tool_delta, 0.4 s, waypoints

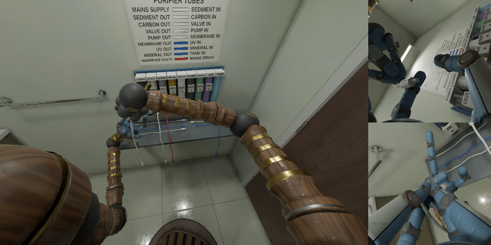R -266 394 498, -40 67 62, 18 73 -67, 5, tips 0 -8 182, 7 5 183, 0 17 175, -7 5 181. L -250 467 534, 73 -65 19, 64 76 15, 28, tips 0 24 179, 146 0 157, 0 -23 179, -146 0 158. Base. Head 15 44. Camera 1586, 0 70 72, 100 0 0

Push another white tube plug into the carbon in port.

R500500500500500500495t500516491i478496488m500494497r519495488 L500497500504496486501t500500500i500500500m500499499r500500500 B500500500 E499500
